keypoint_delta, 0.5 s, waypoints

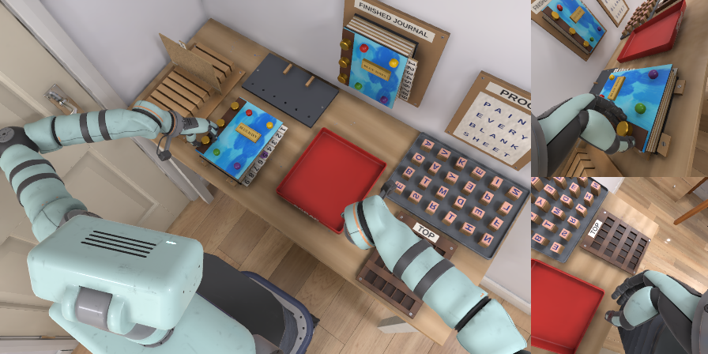R 70 861 227, -39 71 59, 39 70 -59, 19, tips 12 24 104, 20 55 105, 5 56 105. L -284 967 492, -2 100 0, -91 -2 -42, 27, tips 12 -19 105, 20 -59 106, 5 -59 105. Base. Camera 1029, -12 92 36, 99 12 0

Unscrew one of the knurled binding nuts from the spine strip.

R500500501498497502502503496t500500500i500501500m500500500 L498498503513501544496499454t500498500i500501499m500502500 B500500500
